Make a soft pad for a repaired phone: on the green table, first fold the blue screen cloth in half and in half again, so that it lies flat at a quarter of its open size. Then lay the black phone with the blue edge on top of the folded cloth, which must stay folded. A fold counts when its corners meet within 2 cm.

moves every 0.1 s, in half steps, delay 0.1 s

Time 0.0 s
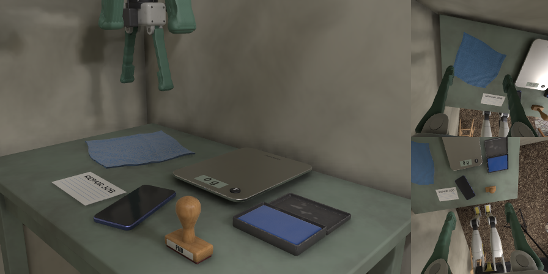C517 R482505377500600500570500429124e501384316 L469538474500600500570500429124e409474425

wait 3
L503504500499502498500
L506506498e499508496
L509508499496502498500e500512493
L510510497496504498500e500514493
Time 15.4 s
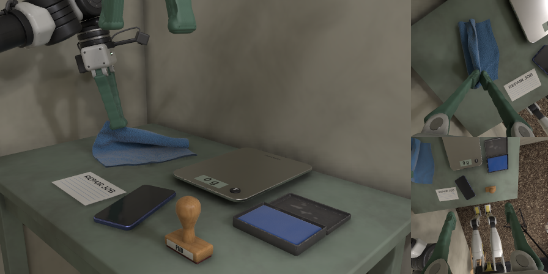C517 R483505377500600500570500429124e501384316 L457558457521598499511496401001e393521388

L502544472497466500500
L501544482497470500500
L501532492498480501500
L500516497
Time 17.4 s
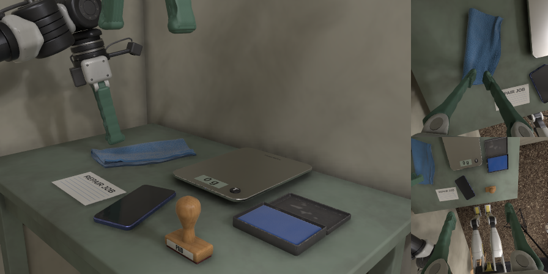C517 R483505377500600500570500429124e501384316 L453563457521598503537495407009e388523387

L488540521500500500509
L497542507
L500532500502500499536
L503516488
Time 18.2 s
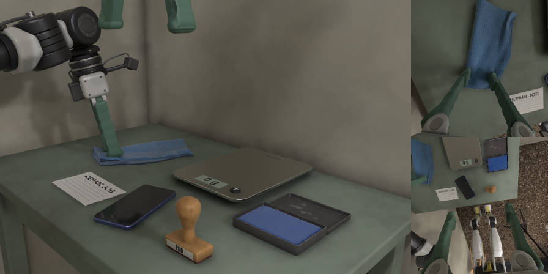C517 R482505377500600500570500429124e501384316 L453570458521598503537495407052e387524385

L510502476498500501509
L507498483498500501500
L507490493499500498490
L524472512499500498500
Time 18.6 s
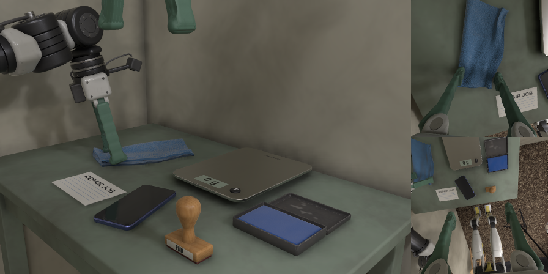C517 R482505377500600500570500429124e501384316 L455570453521598504537495407076e386525383

L546458533498500501465
L564468547
L574484555500500503460
L574492555500500503470
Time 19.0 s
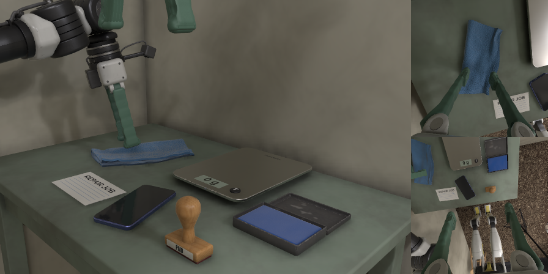C517 R483505377500600500570500429124e501384316 L465564460520598502537495407037e397515394

L573494553500500503470
L562500544
L549506536
L541510532
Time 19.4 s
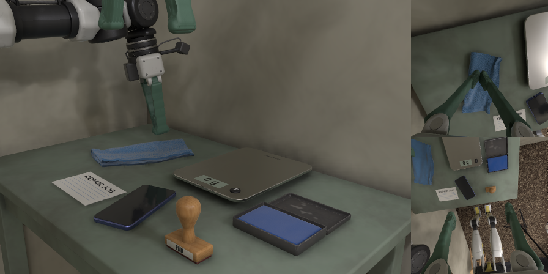C517 R483505377500600500570500429124e501384316 L480563471518598501537494407000e408500406

L540510531
L524518520500500500500
L509530506500500500512
L500534500
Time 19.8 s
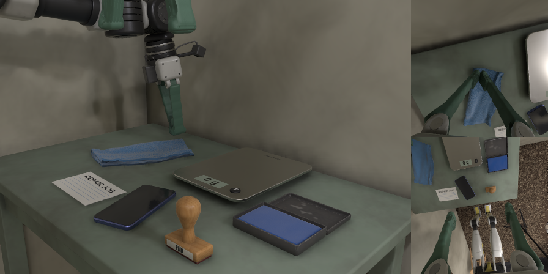C517 R483505377500600500570500429124e501384316 L486566476518598501537494407000e413489412

L500530500502500499536
L504516492
L510504480500500500540
L510502473500500500537
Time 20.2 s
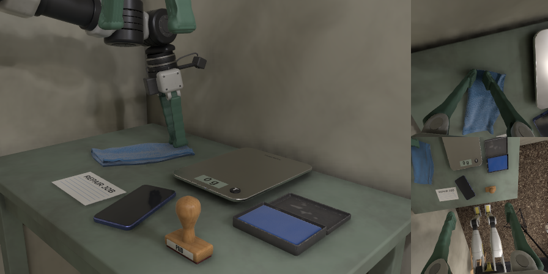C517 R482505377500600500570500429124e501384316 L487571474518598502537495407029e413488412

L510502473500500500537
L508502474
L508502474500500500510
L506498481
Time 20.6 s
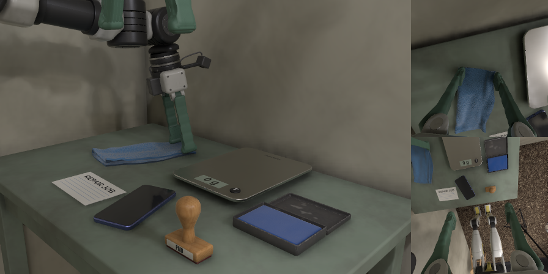C517 R483505377500600500570500429124e501384316 L489570470518598502537495407074e413492408

L502492489
hold
hold
hold
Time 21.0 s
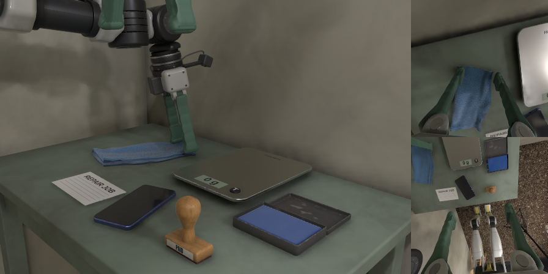C517 R483505377500600500570500429124e501384316 L490569467518598502537495407076e413495405

hold
L495478496500508500497
L489458488502518503490
L478464479506536505500
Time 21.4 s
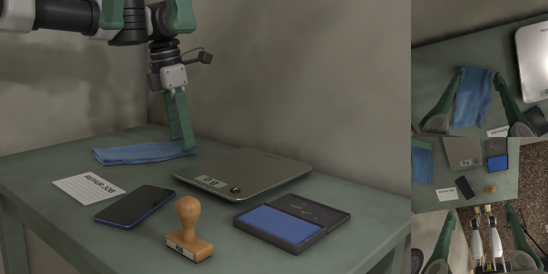C517 R483505377500600500570500429124e501384316 L489566467518598502533496406071e412496405

L468480469509556509492
L460490465510564510500
L461488464510566510492
L460490465510566510500
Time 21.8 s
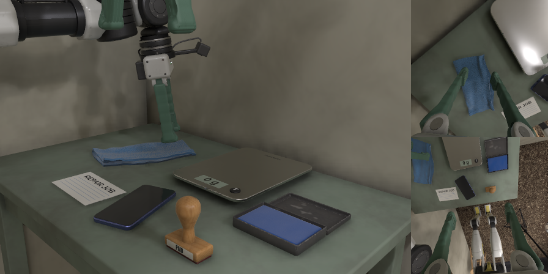C517 R483505377500600500570500429124e501384316 L482561460513599503494504400055e407504401

L458490466510566510492
L458490469510566510500
L459490471510564510491
L462490471510564510500
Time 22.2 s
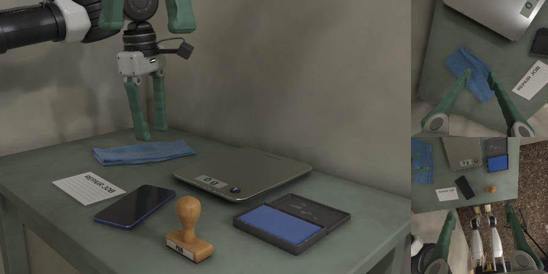C517 R483505377500600500570500429124e501384316 L472559452508599507442510419035e400513394

L462488471508564511491
L464488474508562511500
L468490479510556510500
L478494486506538508500
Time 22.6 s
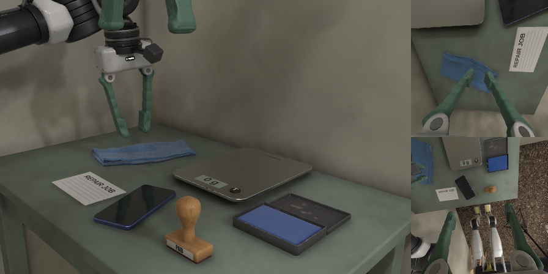C517 R483505377500600500570500429124e501384316 L464556447505599512411510455026e397518388

L490498493502516503500
hold
L502500499498500501500
hold
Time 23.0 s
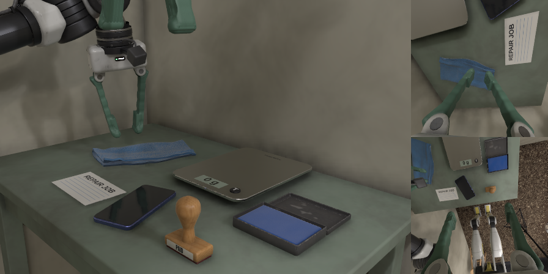C517 R483505377500600500570500429124e501384316 L463556446504599513408509462026e397519387

hold
L476522518501492504500
L451540535500486510500
L439550542499484513500
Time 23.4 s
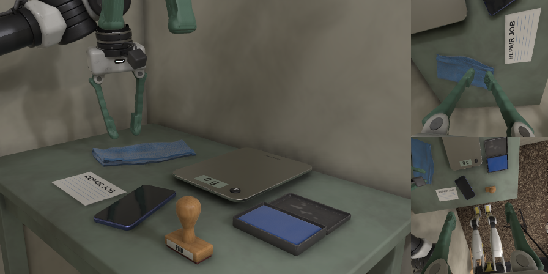C517 R483505377500600500570500429124e501384316 L458560449499599513410505457026e394519389

L445546540498486511500
L466546525500492507500
L489540508
L499530498
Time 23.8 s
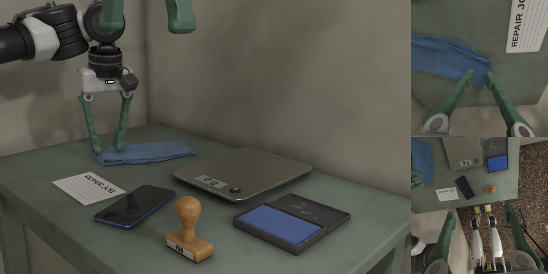C517 R483505377500600500570500429124e501384316 L450569455493599512413500451026e389520394

L500520500500500500491
L504512502
L507510503499500498490
L508510504500500500490
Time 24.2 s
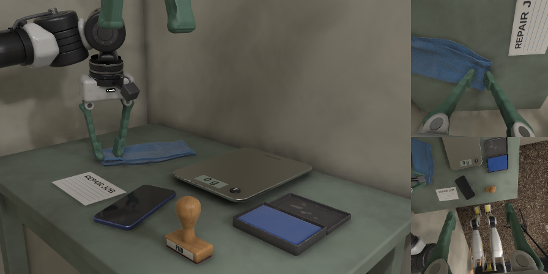C517 R482505377500600500570500429124e501384316 L451572455493599512413500451017e388520395

L508510504500500500492
L509508506500500500494
L508508504
hold
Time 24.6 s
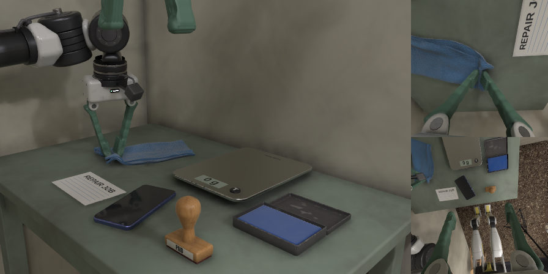C517 R482505377500600500570500429124e501384316 L453572456494599512413501451003e388519396

L503506500
hold
hold
L510478503500504500500
L521450509499510498500
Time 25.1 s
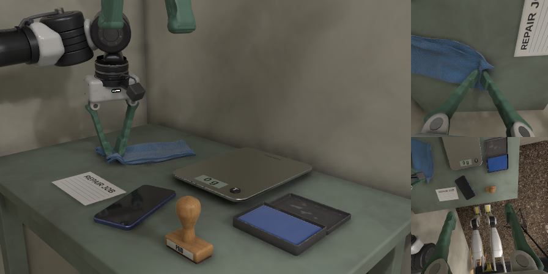C517 R482505377500600500570500429124e501384316 L453572456494599512413500451003e390518397

L538438515499512498500
L546448516499512498500
L554460520499510498500
L562472524500510497500
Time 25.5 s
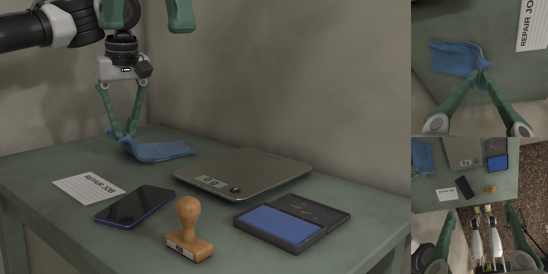C517 R483505377500600500570500429124e501384316 L462560459496599512409501459003e398511401

L566486526500510497500
L568500525499512496500
L565516525499512496500
L558530522499512496500
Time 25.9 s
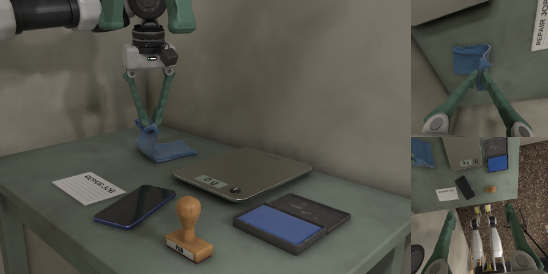C517 R483505377500600500570500429124e501384316 L476558465499599511406502467003e406497410

L546544519499512496500
L532550514499512496500
L517536507
L510516503502504496500
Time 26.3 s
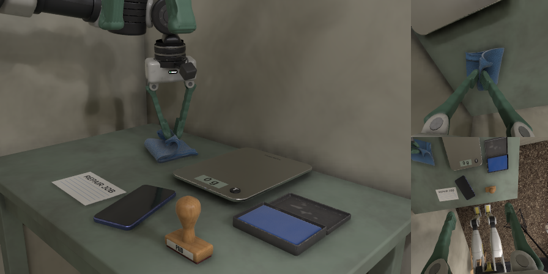C517 R483505377500600500570500429124e501384316 L484567468501599510403503474003e412486415

L504506502
hold
hold
hold
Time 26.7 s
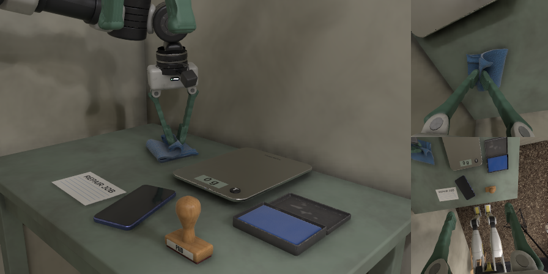C517 R483505377500600500570500429124e501384316 L485568469502599511403505476003e412486415

L495496496
L491492494500498500514
L492496496
hold
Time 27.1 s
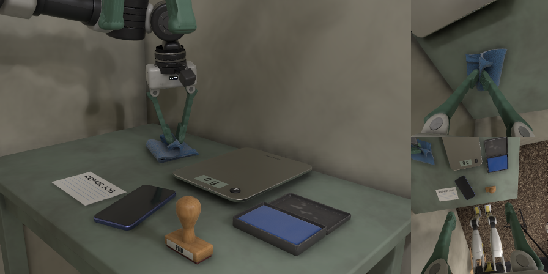C517 R483505377500600500570500429124e501384316 L484568468502599511403505475005e410489414

hold
L500496497500498500500
L494478492500492500500
L484464485500486500482
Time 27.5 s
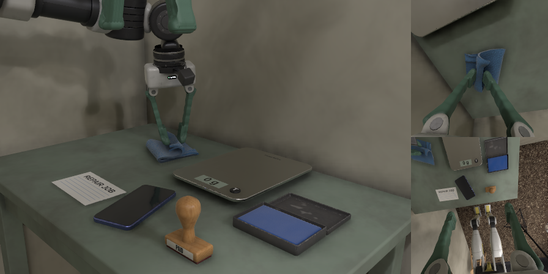C517 R483505377500600500570500429124e501384316 L484567468502599511404505473017e409491413

L464476471500484500500
L452502461498484501500
L459530468498490501500
L479546485500496500512
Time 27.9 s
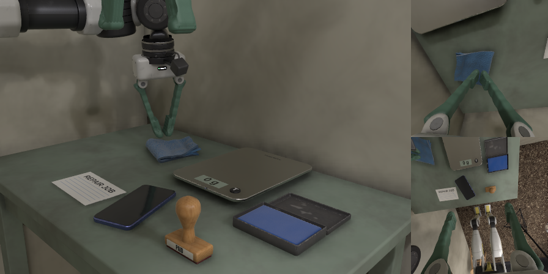C517 R483505377500600500570500429124e501384316 L477563462501599512407506464000e404502407

L492546496
L500534500498500501536
L512514503
L522502506500500500540
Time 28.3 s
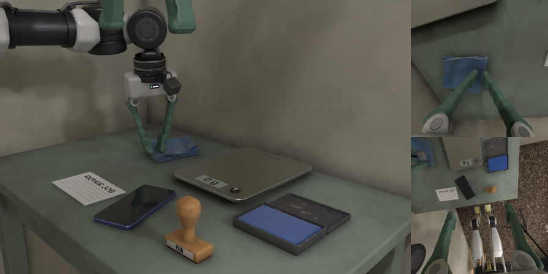C517 R483505377500600500570500429124e501384316 L475571460501599511408505462020e402504407

L526500508500500500533
L527500510500500500533
L525502511
L521500509500500500507
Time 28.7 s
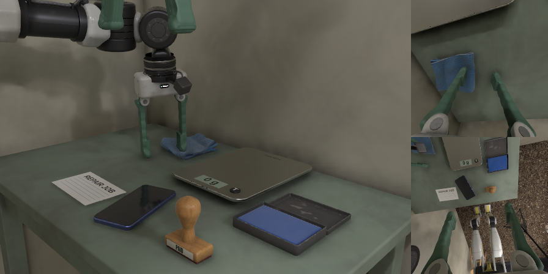C517 R483505377500600500570500429124e501384316 L480571462501599511408505462069e406499410

L519494509
L508486504
L502468496499500498500e499512491
L498454487493500497504e499514486
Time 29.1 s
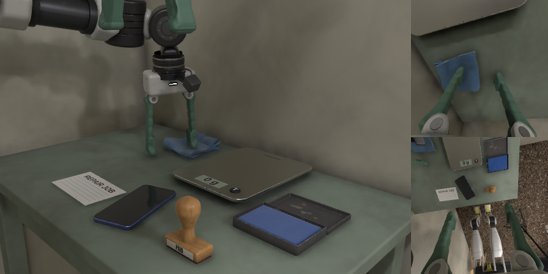C517 R483505377500600500570500429124e501384316 L483569463501599511408505462076e409495410

L497454472481500494500
L495462459470502492503
L493468453467502492500
L494466455467500492500
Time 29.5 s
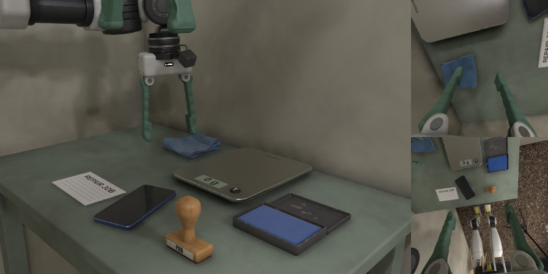C517 R482505377500600500570500429124e501384316 L482560458505600498408504462083e410496408

L491468457468500494503
L491470464471502494500
L495482476479500495500
L497492490
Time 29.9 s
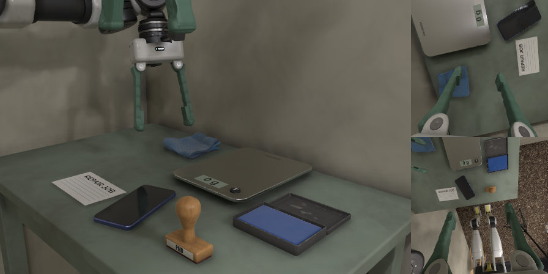C517 R482505377500600500570500429124e501384316 L481553449512596473408501462086e414495403

L498498497
hold
L500500500
hold
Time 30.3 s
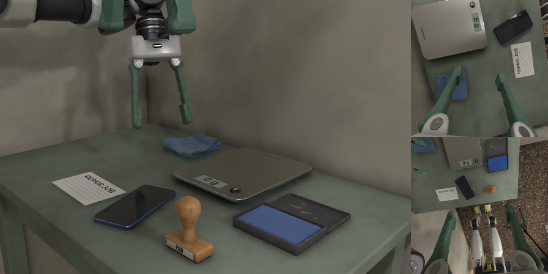C517 R483505377500600500570500429124e501384316 L480552448512595472408500461086e415495403

L504502505502500499488
L516512523510492497500
L529522540522484496476
L535530551529478496500
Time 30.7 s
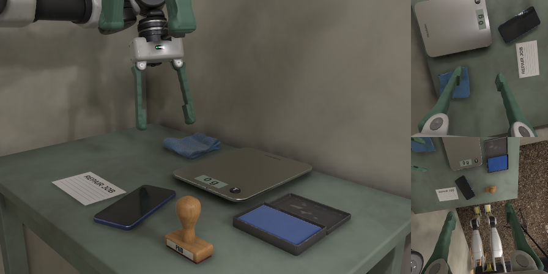C517 R483505377500600500570500429124e501384316 L484555452515597480410505456075e413495405

L536530556531478495475
L537530557530478493500
L536528556530478493489
L534530550525482494500
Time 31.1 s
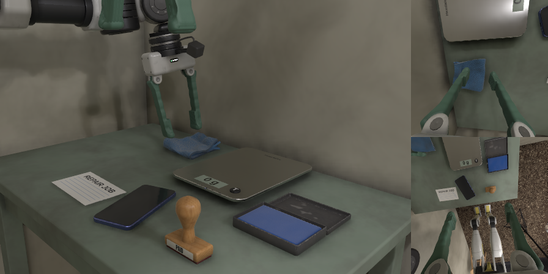C517 R483505377500600500570500429124e501384316 L490561463518598501417516446048e410496408

L531532542521486495500
L520534530514490495500
L513532515506496498500
L504524502
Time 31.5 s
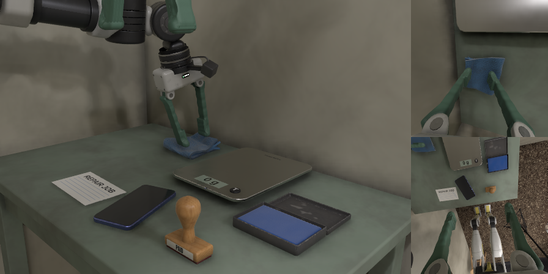C517 R483505377500600500570500429124e501384316 L496569471520597515423525441041e411491411

L496512495
L483510487
L475508479
L462508471
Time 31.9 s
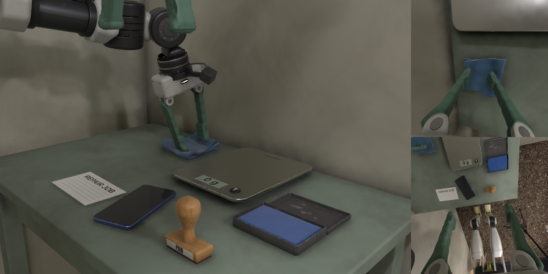C517 R483505377500600500570500429124e501384316 L493569468520597516423526442041e407497409

L453508465
L446508463
L447508462
L450506465
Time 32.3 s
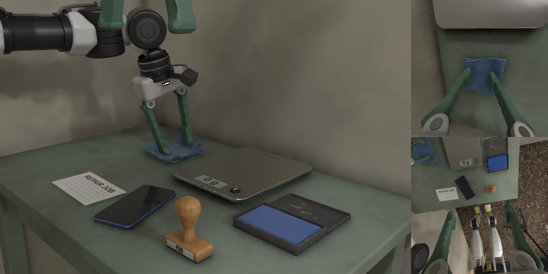C517 R482505377500600500570500429124e501384316 L483569461521597516423526442041e398511401

L458502469
L474492482497500500500
L493480497493500500500
L509474513483502500500
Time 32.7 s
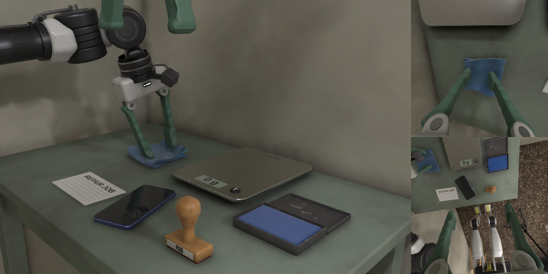C517 R482505377500600500570500429124e501384316 L478567457521597514423525441041e395515396

L520476520470504500500
L522478521466504497500
L521480519469504498500
L513486511480502500500
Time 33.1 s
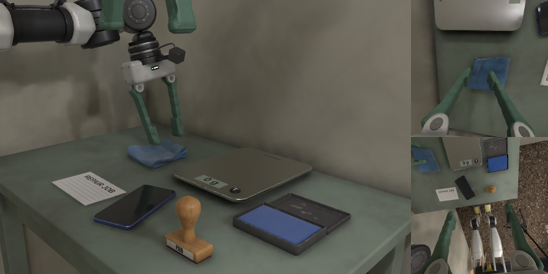C517 R483505377500600500570500429124e501384316 L482563461523597490422512439041e407501405

L506490505492500499500
hold
hold
hold
